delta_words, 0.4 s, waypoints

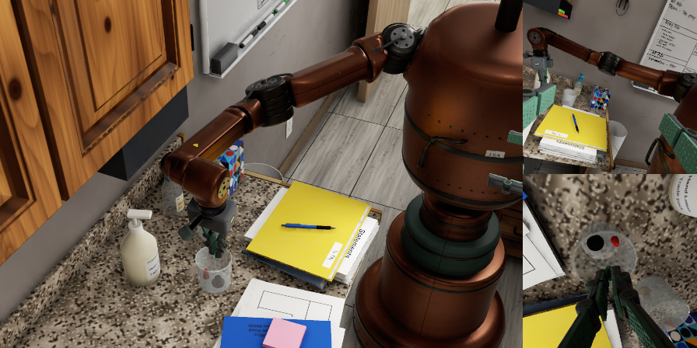R -96 1086 1047, 2 97 23, -92 -8 39, 8. L 492 795 1028, -86 7 51, 50 -8 86, 138. Camera 1192, 1 63 77, 100 -1 0

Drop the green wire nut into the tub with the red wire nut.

R down 51 near 1 tipaway 1 cw 2 close 7 L right 0
